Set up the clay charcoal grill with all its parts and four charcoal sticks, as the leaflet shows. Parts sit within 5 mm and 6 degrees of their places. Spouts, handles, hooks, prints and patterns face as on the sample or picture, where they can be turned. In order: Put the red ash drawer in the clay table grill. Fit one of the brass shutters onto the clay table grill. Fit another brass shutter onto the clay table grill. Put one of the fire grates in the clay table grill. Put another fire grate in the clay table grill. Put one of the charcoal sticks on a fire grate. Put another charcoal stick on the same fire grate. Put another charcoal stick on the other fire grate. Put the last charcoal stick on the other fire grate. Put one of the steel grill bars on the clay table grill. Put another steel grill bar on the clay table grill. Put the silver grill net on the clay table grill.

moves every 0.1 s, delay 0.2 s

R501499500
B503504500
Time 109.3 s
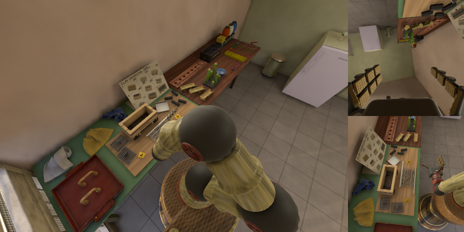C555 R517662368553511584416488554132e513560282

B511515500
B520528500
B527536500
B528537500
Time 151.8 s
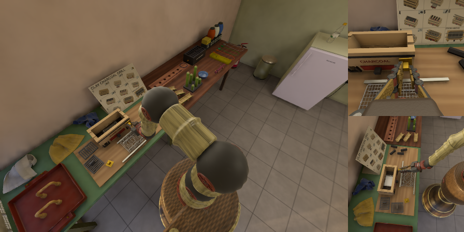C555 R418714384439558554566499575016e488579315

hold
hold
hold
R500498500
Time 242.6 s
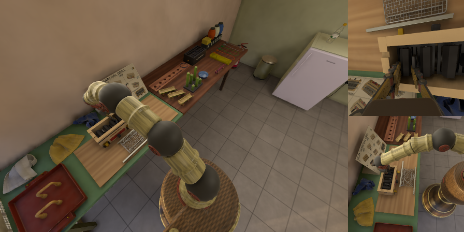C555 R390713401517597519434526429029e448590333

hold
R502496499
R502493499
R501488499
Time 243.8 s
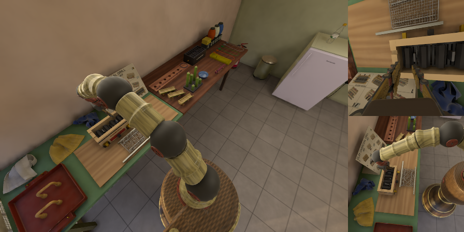C555 R390697399516597519432525431034e452581330

R527494495500516505500
R529497494500518505500
R529498494500519505500
R530498494499519505500
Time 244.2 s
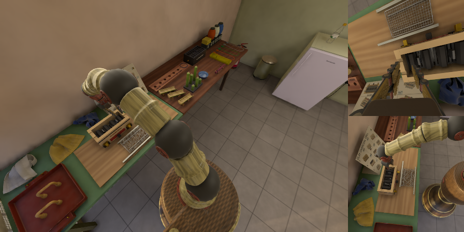C555 R399693397514598516418520446034e458573328

R530498494499519505500
R530498495499519504500
R530498494499519504500
R530499494499519504500
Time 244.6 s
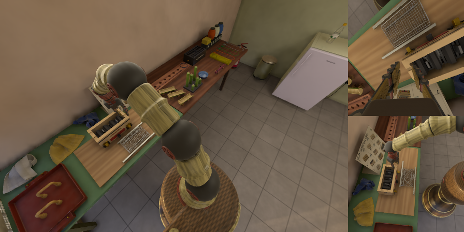C555 R410693395510599512405514470034e466566327

R530499494499519504500
R530501494498519504500
R530505494498519504500
R530512494498519504500
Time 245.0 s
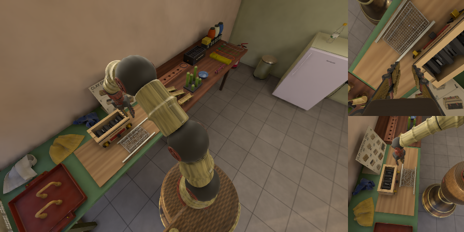C555 R422694392507599509400507497034e473561326

R530518494498518503500
R531524494498518503500
R529527494498519503500
R527527494498517502500
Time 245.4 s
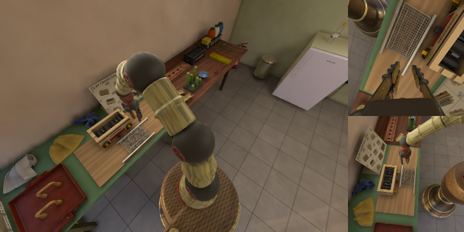C555 R433700390503600504403502523034e479560327

R523523495498514502500
R517517496499511501500
R512511497499508501500
R507506498
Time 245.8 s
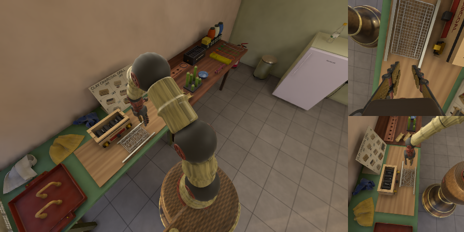C555 R443711388500600501411499545034e482562331

R504501499500501500500
hold
hold
hold
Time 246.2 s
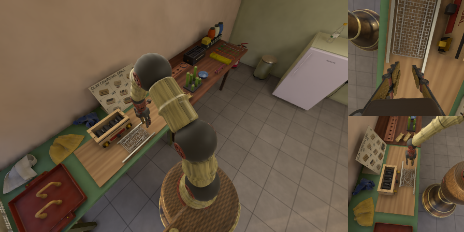C555 R445714387500600500413500549034e483564333

hold
hold
R500499500
hold
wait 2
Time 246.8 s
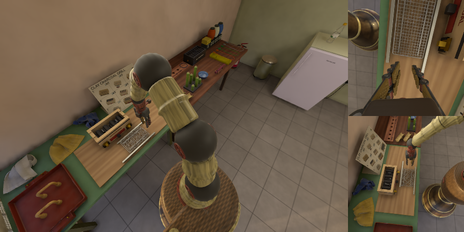C555 R445714387500600501413500549034e483564333

R500503499500500500524
R500508499
R501516499500500501500
R501520500
R501523499
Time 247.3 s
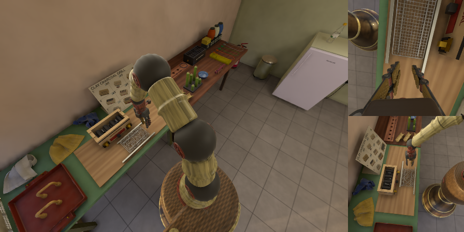C555 R445716387500600500413500549034e482565334

R500522499
R499517498
R498511496
R496505493
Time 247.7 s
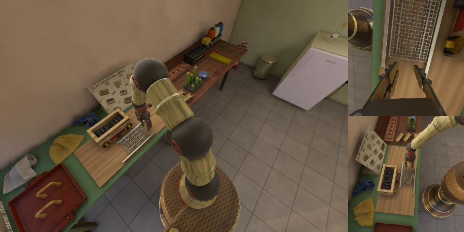C555 R445725387499600500413499549048e480571337

R493501489
R488499484
R484498479
R482499476500501500500
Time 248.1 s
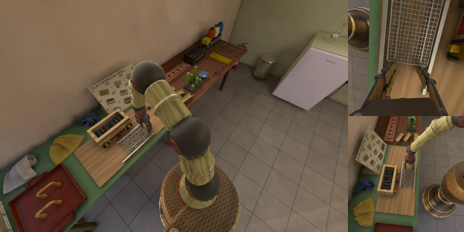C555 R443729385499600501413499549058e478573337

R481498476
R480498476
R480498476
R481499476
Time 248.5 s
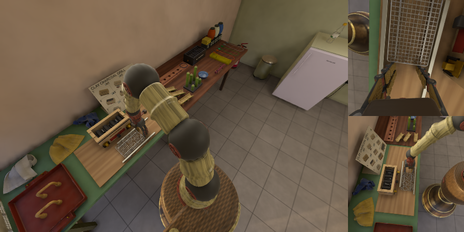C555 R435729376500600501414499550058e473572333

R481498476
R481498477
R482498478
R486499482
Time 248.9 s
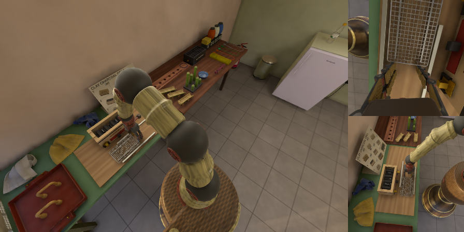C555 R427729366500600501413499550058e468571327

R491499488
R497498494
R500498498
hold
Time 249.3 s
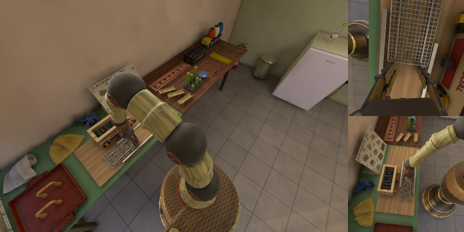C555 R420729359500600501413499550058e464572323

hold
R502496501500500500469
R502492501
R504487501500500501500
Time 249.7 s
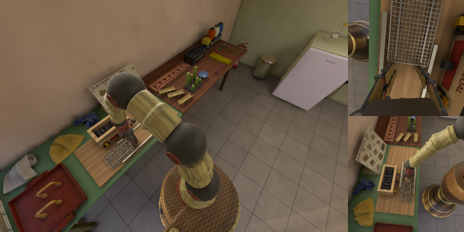C555 R420729359499600501413499550058e464571323

R508484499499501502500
R514481497497504503500
R519479494495506503500
R523479490493507504500
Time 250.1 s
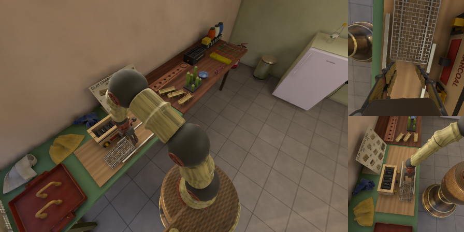C555 R422724359498600500414498551053e467568322

R526481486492508505500
R525485485492508505500
R522488487493507504500
R516492491494506503500
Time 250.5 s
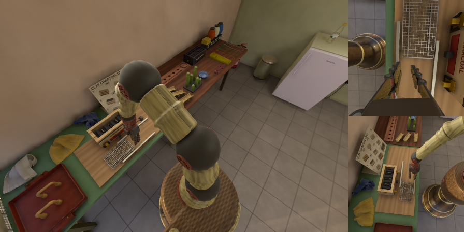C555 R431716354491599491420498560027e476561320

R510494495496504502500
R506497497
hold
hold
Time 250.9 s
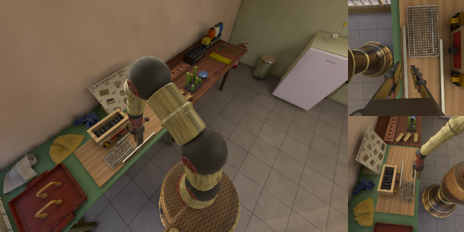C555 R436714351485598485425499566027e483558320

hold
R501504500
R501511500
R501521499
R501526499
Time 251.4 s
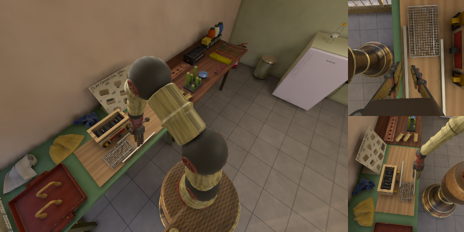C555 R436714351486598485425499566027e483558320

R501525499
R502520499
R501512500
R502507499
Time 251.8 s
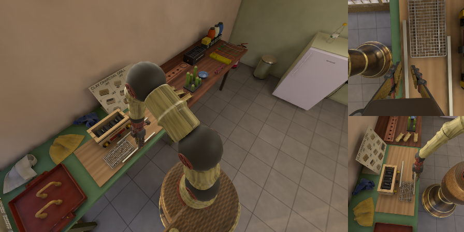C555 R436725350486598485425500566027e479565324

hold
hold
R501498501
hold
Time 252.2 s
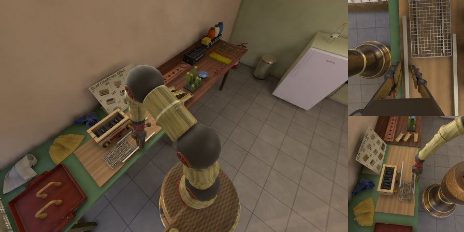C555 R436729350486598485425499566027e478568326

hold
hold
R501498500500500500473
hold
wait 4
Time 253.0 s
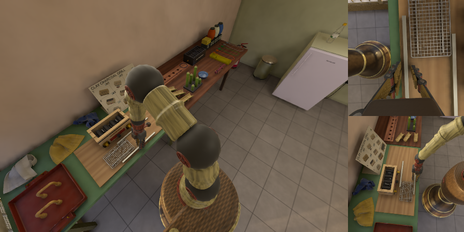C555 R436728351486598485425499566027e478568326

hold
hold
hold
hold
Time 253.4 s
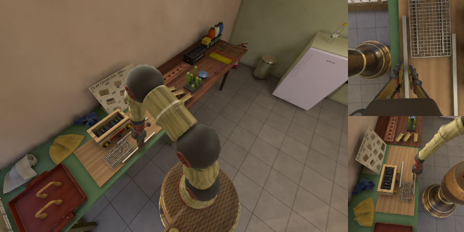C555 R436728351486598485425499566011e478568326

R501497499
R501494499
R500488501
R498480502
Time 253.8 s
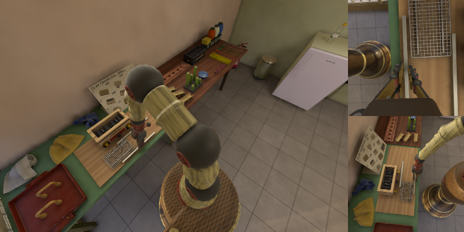C555 R436728350486598485425499566011e478568326

R494472504
R489466508
R481460513
R475458516
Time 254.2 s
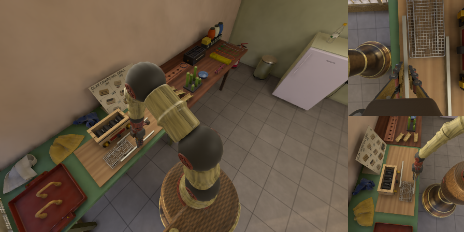C555 R435722351486598485425499566011e480563323

R469459519
R466464521
R463471524
R460478525
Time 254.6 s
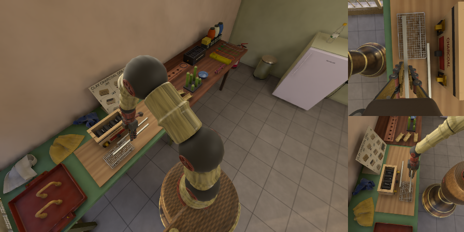C555 R425705358486598485425499566011e480557320

R456486527
R454493528
R453497529
R452498529
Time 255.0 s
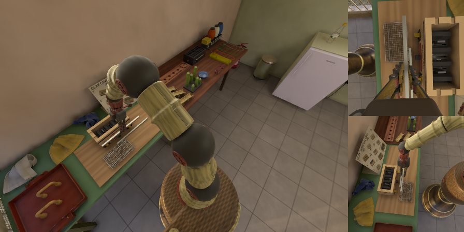C555 R408696368487598485425500566011e474560323

R454500529
R459502526
R466505521
R475506516
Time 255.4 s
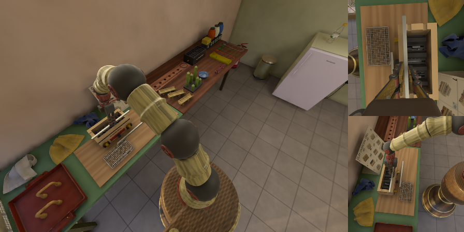C555 R389696380487598484424500566011e463572330

R485506510
R493505505
R498503501
hold
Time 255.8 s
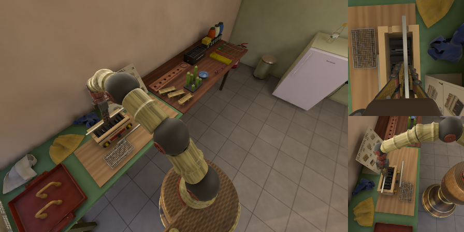C555 R378699387487598485425500566011e457582335

hold
R502498500
hold
hold
